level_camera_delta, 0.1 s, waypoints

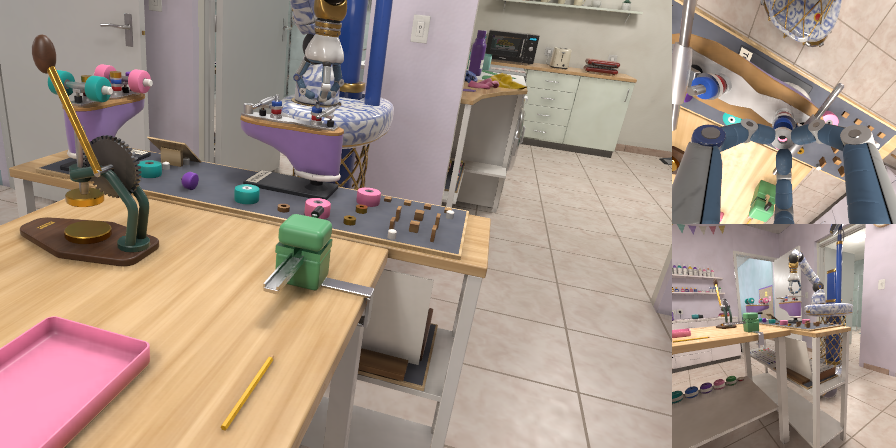R -19 228 1283, -4 100 3, 95 5 -31, 20, tips 0 -19 133, 15 9 133, -16 9 132. Base. Camera 1246, 4 39 92, 100 -10 0

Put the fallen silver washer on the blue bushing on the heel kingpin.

R500502500500500500485t500504497i495497497m504498498 B500501500
